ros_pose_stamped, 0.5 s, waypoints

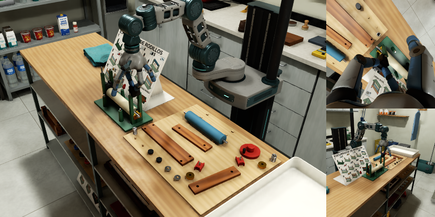R 630 -17 203, 0 0 -100, 2 -100 0, 14, tips 0 -16 156, 97 0 155, 0 17 156, -97 0 155. Base. Camera 1209 986 875, -48 -67 -56, -81 59 0
pose: {position: {x: 0.6304, y: -0.0172, z: 0.2029}, orientation: {x: 1.000, y: 0.009, z: 0.000, w: 0.001}}
gripper: {position: 0.0142}
thumb: {thumb_x: 0.0000, thumb_y: -0.0161, thumb_z: 0.1555}
index: {index_x: 0.0974, index_y: 0.0000, index_z: 0.1554}
middle: {middle_x: 0.0000, middle_y: 0.0170, middle_z: 0.1559}
ring: {ring_x: -0.0974, ring_y: 0.0000, ring_z: 0.1554}
base: {forward: 0.0000, left: 0.0000, turn_left: 0.000}

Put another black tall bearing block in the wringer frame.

pose: {position: {x: 0.6301, y: -0.0179, z: 0.1491}, orientation: {x: 1.000, y: 0.009, z: 0.000, w: 0.001}}
gripper: {position: 0.0000}
thumb: {thumb_x: 0.0000, thumb_y: 0.0002, thumb_z: 0.1467}
index: {index_x: 0.0971, index_y: 0.0000, index_z: 0.1556}
middle: {middle_x: 0.0000, middle_y: -0.0089, middle_z: 0.1399}
ring: {ring_x: -0.0971, ring_y: 0.0000, ring_z: 0.1556}
